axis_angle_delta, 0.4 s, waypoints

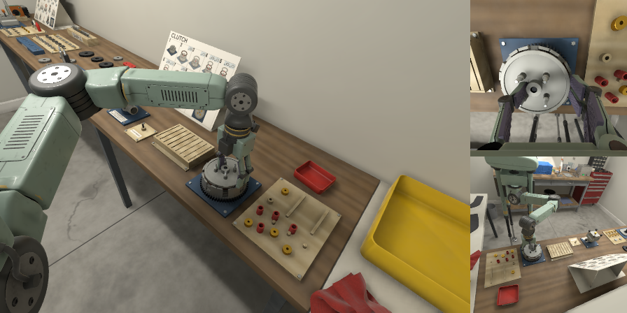R 696 89 80, 0 3 -100, 14 -99 -3, 73. Base. Camera 378 -246 547, 52 54 -66, 76 -64 8

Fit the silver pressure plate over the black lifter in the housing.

position: 0.0 0.0 -0.2; rotation: -0.58 0.61 -0.55 0.7; gripper: 8.8
base: 0.0 0.0 0.0
